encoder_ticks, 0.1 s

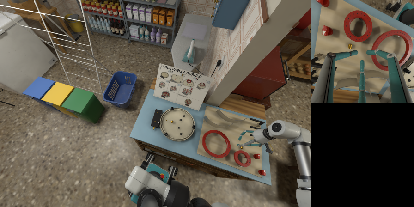R joints 103 69 -98 83 -81 93 104, 527 -415 919, -8 9 -99, 1 100 9, 32, tips 0 -23 200, 20 11 200, -19 11 200. Torso joints 296. Base. Camera 103 20 1803, 42 23 -88, 47 -88 -1
3221,2836,929,2990,1125,3107,3232,32,0,-23,200,20,11,200,-19,11,200,296,0,0,2048

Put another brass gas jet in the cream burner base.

3220,2848,900,2924,1129,3093,3506,32,0,-23,200,20,11,200,-20,11,200,293,0,0,2048
